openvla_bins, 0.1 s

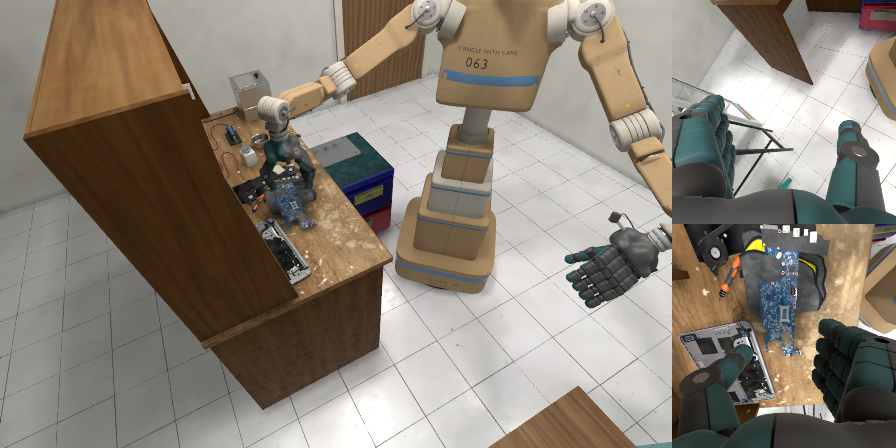R -163 -154 1209, 7 67 74, 94 -30 18, 93, tips 0 -61 181, 43 58 184, 14 58 184, -14 58 184, -43 58 184. L 690 137 981, -68 50 53, 41 -34 85, 156, tips 0 97 180, 43 -93 183, 14 -93 183, -14 -93 183, -43 -93 183. Camera 953, -7 -67 -74

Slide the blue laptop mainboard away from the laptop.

128 129 129 128 128 128 153 128 128 128 128 128 128 128 128 128 128 128 128 128 128 128 128 127 128 128 128 128 255 128 128 128 128 128 128 128 128 128 128 128 128 128 128 128
